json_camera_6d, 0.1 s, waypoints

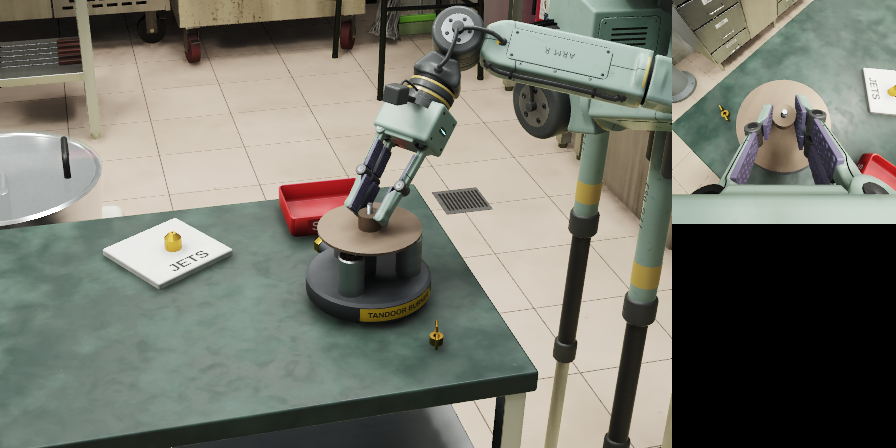R 47 -24 1415, -45 88 -14, -78 -32 54, 27. Base. Camera 803, 0 -87 -49
{"arm": {"position": [0.047, -0.024, 1.415], "rotation": [-0.429, -0.358, -0.830, -0.781, -0.315, 0.539], "gripper": 0.027}, "base": [0.000, 0.000, 0.000]}

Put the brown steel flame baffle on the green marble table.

{"arm": {"position": [0.047, -0.041, 1.405], "rotation": [-0.429, -0.359, -0.829, -0.781, -0.314, 0.540], "gripper": 0.000}, "base": [0.000, 0.000, 0.000]}
